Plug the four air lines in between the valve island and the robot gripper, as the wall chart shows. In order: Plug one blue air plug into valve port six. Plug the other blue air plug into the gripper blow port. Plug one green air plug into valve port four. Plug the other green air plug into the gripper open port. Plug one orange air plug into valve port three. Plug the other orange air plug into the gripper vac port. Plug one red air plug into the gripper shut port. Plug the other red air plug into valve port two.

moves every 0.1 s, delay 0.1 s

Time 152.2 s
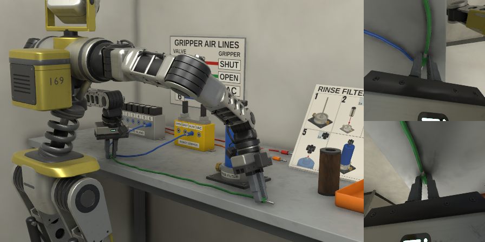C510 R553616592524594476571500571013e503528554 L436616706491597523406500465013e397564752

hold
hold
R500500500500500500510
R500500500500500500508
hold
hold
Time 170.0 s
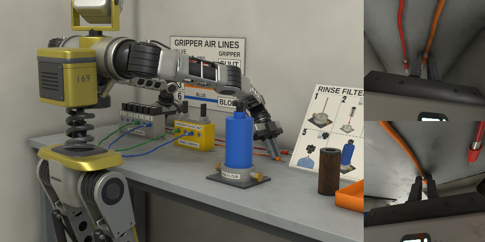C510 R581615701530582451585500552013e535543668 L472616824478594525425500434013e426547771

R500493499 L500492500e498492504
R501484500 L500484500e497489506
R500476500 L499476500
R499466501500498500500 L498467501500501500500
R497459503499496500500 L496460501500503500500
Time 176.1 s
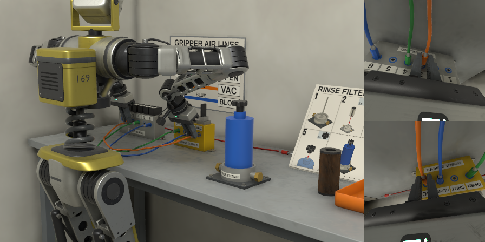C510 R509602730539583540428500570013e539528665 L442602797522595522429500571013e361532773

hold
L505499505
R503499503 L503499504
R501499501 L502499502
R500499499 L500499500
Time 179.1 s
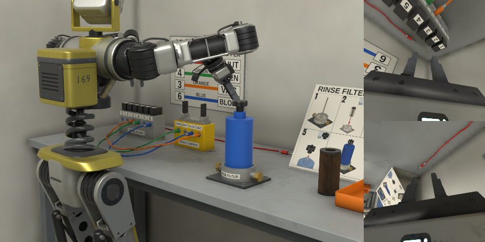C510 R549565720552585506488500599032e544510649 L452564812505591542401500511031e378524780

R538480497500517500500 L518482521503483500500
R539480497500517501500 L518481521503483500500
R539480496500517501500 L518481521503483500500
R538481496500516500500 L517481521503483501500
R536482496500515500500 L516483520503484501500
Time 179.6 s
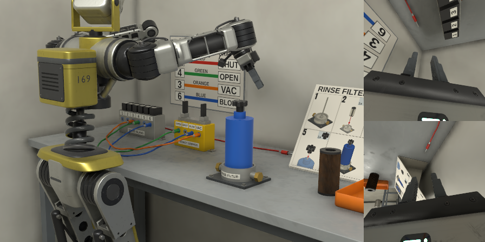C510 R573553718549586487524500597032e541507654 L462552825488588545403500474031e404519781

R532484497501514500500 L515484518503486500500
R525487498501511500500 L511488514502490500500
R516491499500507500500 L507492509501493501500
R509495499500504500500 L504495505501496500500
L502498502501499500500
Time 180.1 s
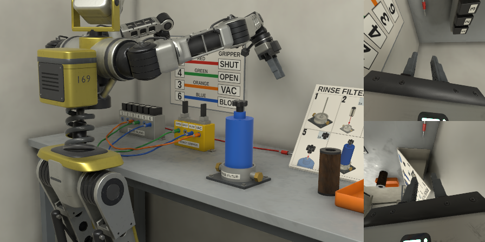C510 R586546717545587479543500590032e538506661 L468546832477587544411500455031e418515777

hold
hold
hold
R500502500 L500502500
R500508500e499505500 L500507500e498504501
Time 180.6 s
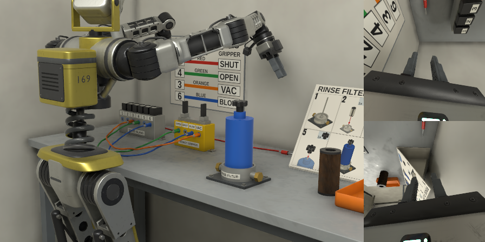C510 R587545717545587478544500590032e537506662 L469545833477587544411500454031e419515777

R500516500e499513501 L500515500e498512500
R500521501e500521501 L500522500e499521500
R500525500e501524500 L500526500e498524501
R500526500e501523499 L499526500e498524501
R500523500e500521500 L500522500e499522501
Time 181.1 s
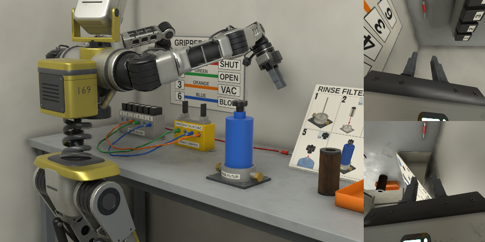C510 R587556717544587478544500590032e538514662 L469556833477587545411500454031e418523777

R500520500e500520500 L500520500e500520500
R500519500e500520500 L500519500e500520500
R500518500e500519500 L500518500e500519500
R500518500e500518500 L500518500e500518500
R500514500e499516501 L500515500e501516499
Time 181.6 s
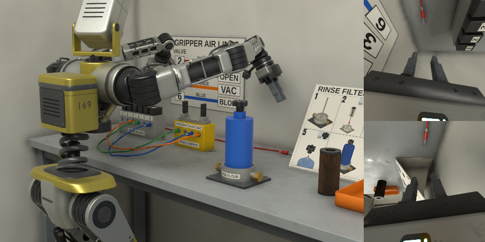C510 R587568717545587478544500590032e538528662 L469568832477587545411500454031e418536777

R500507500e498511501 Le501510499
hold
hold
L500501500
hold
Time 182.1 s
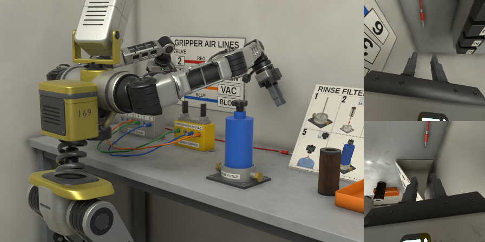C510 R587570717545587478544500590032e537530662 L469570832477587545411500454031e418539777

hold
R501505501 L501505501
R501511503 L502511502
R501521507499501500500 L504520503
R502530510500502500500 L505529505
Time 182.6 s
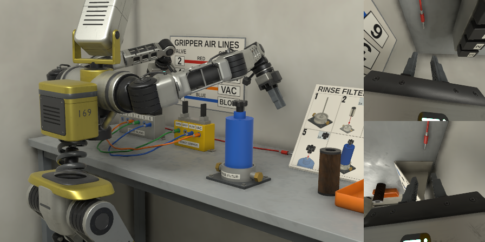C510 R587575719544587477545500589032e537533664 L470575833477587544411500454031e419541777

R504539511 L506539507
R506545509500501499500 L508544508
R507543506500500499500 L508543507
R508537503500498500500 L507538506
R508526500 L505527504
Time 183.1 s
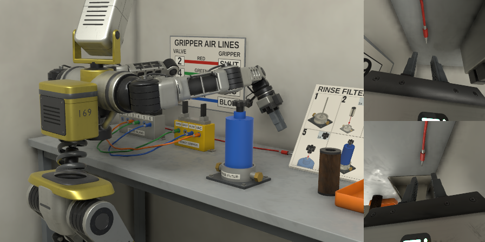C510 R590595723545586477546500589032e535543669 L473595837477587544411500454031e423550776

R506517499500498500500 L503517503
R503508499 L501509501
hold
hold
hold
hold
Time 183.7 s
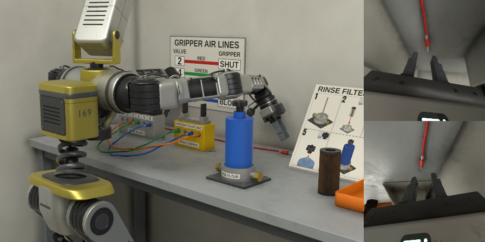C510 R592602722545587478544500590032e535547670 L474602838477587545411500454031e426554775

R499504501500501500500 L500504500
R497509501 L499509500
R497515501 L499514499
R499518500 L500518499500499500500e501505499
R500520500 L500519500e502505498
R501518499500499500500 L500517500
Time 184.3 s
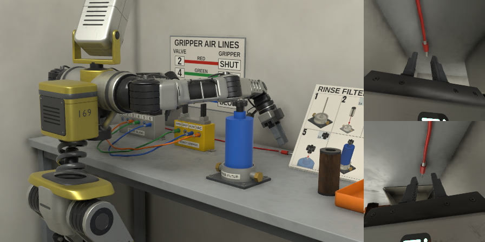C510 R591609723545587477545500589032e535552671 L474609838477586544411500454031e426557774

R501514499 L500514500
R501511499 L501511500
R500507500 L501507500
R500504500 L500504500
hold
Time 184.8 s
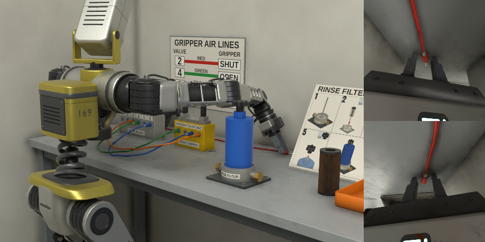C510 R592615722545587478544500590032e534554671 L474615838477587544411500454031e427559774

hold
R500500500500500500468 L500500500500500500469
hold
hold
hold
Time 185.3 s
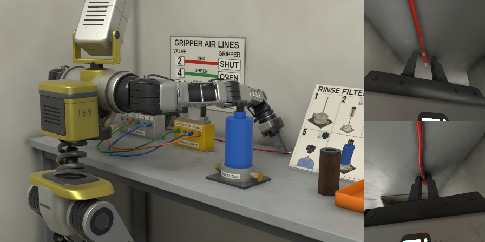C510 R592615722545586478544500590013e534554671 L474615838477587544411500454031e427560774

hold
hold
hold
hold
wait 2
L500500500500500500510
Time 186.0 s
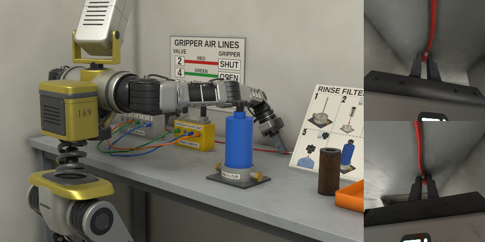C510 R592615722545587478544500590013e534554671 L474615838477587544411500454012e427560774

L500500500500500500508
hold
L501500498
L502500495
hold
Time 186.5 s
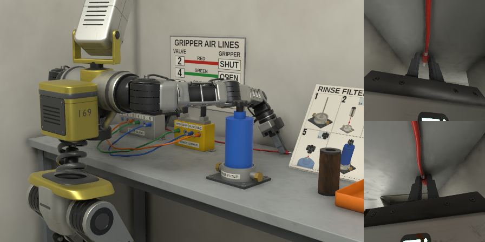C510 R592615722545586478544500590013e534554671 L474615837477587544411500454020e427560774

L501500499
L501501500500500500479
hold
L500500500
hold
